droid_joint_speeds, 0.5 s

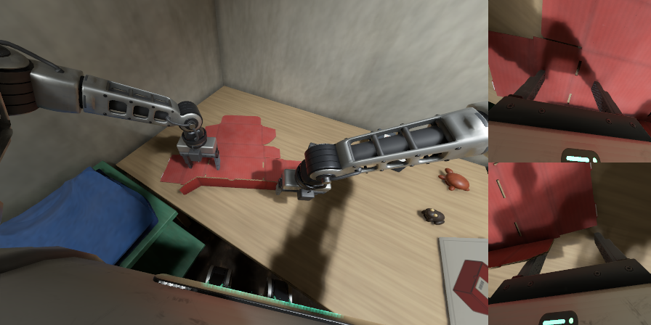R joints 96 28 -126 117 -115 57 -88, 377 -98 24, 20 3 -98, 11 -99 -1, 90. L joints 94 42 -124 99 -92 59 -118, 434 217 15, 0 0 -100, 11 -99 0, 90. Torso joints 414. Base. Head 10 52. Camera 112 13 480, 61 11 -79, 18 -98 0

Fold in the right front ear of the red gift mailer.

[-0.09, -0.30, 0.19, -0.73, 0.78, 0.10, -0.72, 0.18, 0.00, 0.00, 0.00, 0.00, 0.00, 0.00, 0.00, 0.18, -0.002, 0.000, 0.000, 0.000, 0.00, 0.00]
